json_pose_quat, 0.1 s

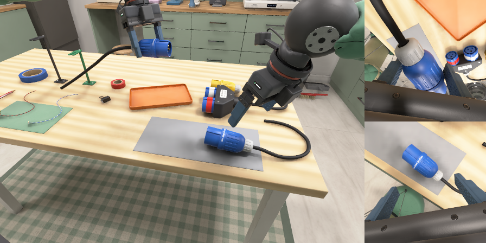R 549 24 956, 20 28 -94, 81 -59 0, 103. L 681 350 1017, -18 -30 -94, 86 -51 0, 71. Camera 141 34 1220, 74 29 -61, 36 -93 0
{"right": {"position": [0.549, 0.024, 0.956], "rotation": [0.079, -0.877, -0.447, -0.156], "gripper": 0.103}, "left": {"position": [0.681, 0.350, 1.017], "rotation": [0.087, 0.855, 0.488, -0.155], "gripper": 0.071}}

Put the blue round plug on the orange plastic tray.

{"right": {"position": [0.545, 0.020, 0.972], "rotation": [0.079, -0.877, -0.448, -0.155]}, "left": {"position": [0.716, 0.392, 1.006], "rotation": [0.086, 0.849, 0.500, -0.149], "gripper": 0.040}}
